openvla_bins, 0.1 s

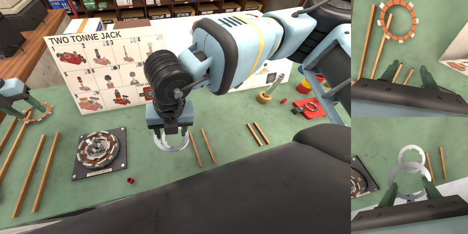R -14 49 396, 0 57 82, 100 -8 6, 64. L -527 -18 468, 0 56 83, 90 -36 25, 58. Base. Camera 480, 0 -55 -83

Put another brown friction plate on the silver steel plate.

128 128 128 128 128 128 156 128 128 128 128 128 128 134 131 140 126
